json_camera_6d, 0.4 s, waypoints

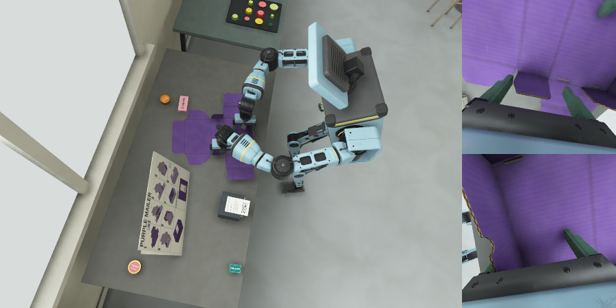R 68 -136 1642, -9 54 83, -99 1 -11, 97. L -49 -10 1542, -9 40 91, 99 -2 11, 100. Base. Camera 1464, 9 -39 -92
{"right": {"position": [0.068, -0.136, 1.642], "rotation": [0.070, 0.839, -0.540, -0.994, 0.011, -0.112], "gripper": 0.097}, "left": {"position": [-0.049, -0.010, 1.542], "rotation": [-0.060, -0.918, 0.392, 0.994, -0.019, 0.110], "gripper": 0.100}, "base": [0.000, 0.000, 0.000]}

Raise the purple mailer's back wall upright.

{"right": {"position": [0.067, -0.131, 1.655], "rotation": [0.063, 0.840, -0.539, -0.997, 0.027, -0.076], "gripper": 0.095}, "left": {"position": [-0.037, -0.016, 1.529], "rotation": [-0.061, -0.919, 0.390, 0.994, -0.022, 0.103], "gripper": 0.091}, "base": [0.000, 0.000, 0.000]}
